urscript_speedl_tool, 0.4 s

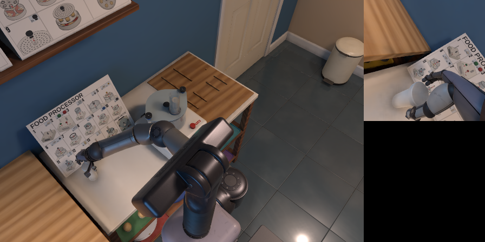R -403 1146 629, 0 100 -1, -88 0 47, 66, tips 12 0 105, 20 78 106, 5 79 106, -8 34 55. Base. Camera 1257, 0 80 61, 100 0 0

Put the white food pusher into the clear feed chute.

speedl(in_tool([-0.001, -0.001, 0.005, -0.01, -0.02, 0.02]), a=5)
rq_move(125)
set_thumb([0.000, 0.033, 0.000])
set_index([0.000, -0.034, 0.000])
set_middle([0.000, -0.036, 0.000])
set_ring([0.000, 0.000, 0.000])
set_base([0.000, 0.000, 0.000])
